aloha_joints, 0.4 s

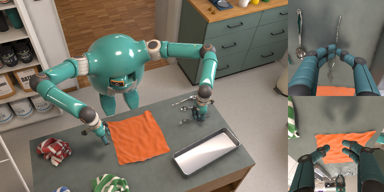R joints 141 73 -109 92 -52 73 39, 542 -191 989, -1 26 -96, -100 1 1, 30, tips 0 -24 146, 12 23 147, -12 23 146. L joints 108 84 -78 96 -79 86 39, 528 340 896, -1 0 -100, 100 4 -1, 0, tips 0 7 144, 12 -8 145, -12 -9 146. Torso joints 387. Base. Camera 1252 -234 2101, -62 21 -76, 33 94 -1
[1.878, 1.472, -1.365, 1.680, -1.387, 1.505, 0.678, 0.00, 0.000, 0.007, 0.144, 0.012, -0.008, 0.145, -0.012, -0.009, 0.146, 2.467, 1.275, -1.895, 1.601, -0.900, 1.282, 0.678, 0.24, 0.000, -0.024, 0.146, 0.012, 0.023, 0.147, -0.012, 0.023, 0.146, 0.387, 0.000, 0.000, 0.000]

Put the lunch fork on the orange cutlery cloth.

[1.890, 1.472, -1.356, 1.677, -1.380, 1.524, 0.678, 0.00, 0.000, -0.005, 0.138, 0.012, 0.000, 0.142, -0.012, 0.000, 0.142, 2.467, 1.276, -1.895, 1.601, -0.900, 1.282, 0.678, 0.24, 0.000, -0.025, 0.146, 0.012, 0.023, 0.147, -0.012, 0.023, 0.146, 0.387, 0.000, 0.000, 0.000]
